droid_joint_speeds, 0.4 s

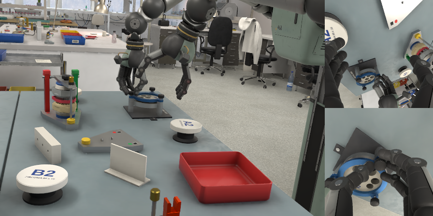R joints 110 -8 -147 61 -41 43 -153, 660 -31 944, 0 0 -100, 78 -62 0, 19, tips 0 -16 145, 23 8 144, 0 20 148, -23 8 144. L joints 89 55 -81 107 -75 -7 -41, 598 230 1034, 36 -22 -91, 93 1 36, 109, tips 0 64 145, 23 -63 146, 0 -63 146, -23 -63 146. Torso joints 761. Base. Camera 737 1217 1241, -14 -95 -27, -99 13 8

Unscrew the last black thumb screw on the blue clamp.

[-0.26, 0.13, 0.60, -0.28, -0.78, -0.34, 0.61, 0.78, 0.000, -0.017, -0.002, 0.000, 0.020, 0.001, 0.000, 0.014, -0.002, 0.000, 0.020, 0.001, 0.00, 0.00, 0.00, -0.01, 0.00, 0.00, 0.00, 0.14, 0.000, 0.000, 0.000, 0.000, 0.000, 0.000, 0.000, 0.000, 0.000, 0.000, 0.000, 0.000, 0.000, 0.000, 0.000, 0.000]
